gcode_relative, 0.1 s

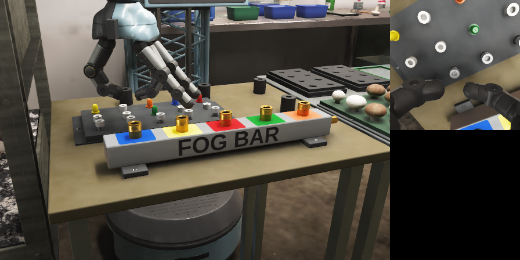R 700 -235 75, 0 0 -100, 45 90 0, 23, tips 0 -26 157, 30 121 160, 0 21 159, -30 121 160. Camera 1384 -299 293, -89 25 -39, 27 96 0

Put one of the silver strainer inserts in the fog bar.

G91 G1 X0.0 Y0.0 Z0.0 A0.0 B0.0 C0.0 S25.9
